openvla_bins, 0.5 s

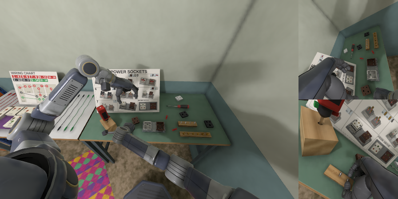R -154 246 726, 0 71 70, 4 -70 71, 5, tips 18 33 106, 18 62 108, 6 43 74, -10 40 66, -21 39 60. L -114 -4 532, 0 71 70, -86 36 -36, 71, tips 15 -4 124, 24 -90 125, 6 -89 125, -10 -40 66, -21 -39 60. Base. Camera 693, 0 -71 -70

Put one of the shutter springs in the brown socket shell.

128 128 129 128 127 129 0 128 130 127 128 124 127 128 128 127 128 128 127 128 128 127 128 128 128 128 128 128 187 128 128 128 128 128 128 128 128 128 128 128 128 128 128 128 128 128 128
